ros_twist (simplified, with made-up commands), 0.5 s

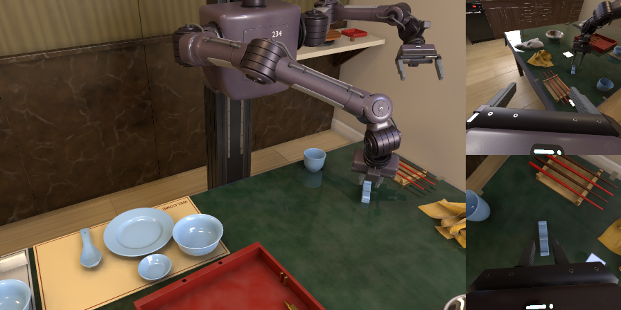R 523 116 57, -30 33 -89, 75 66 0, 34. L 350 481 250, 74 -46 -50, -54 -84 -3, 110. Base. Camera 1118 -652 695, -75 41 -53, 48 88 0

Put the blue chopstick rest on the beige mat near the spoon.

right_twist: {linear: {x: -0.002, y: 0.002, z: -0.009}, angular: {x: -0.01, y: -0.01, z: 0.01}}
right_gripper: {position: 0.034}
left_twist: {linear: {x: 0.000, y: -0.001, z: 0.000}, angular: {x: 0.00, y: 0.00, z: 0.00}}
left_gripper: {position: 0.110}
cmd_vel: {linear: {x: 0.000, y: 0.000}, angular: {z: 0.000}}
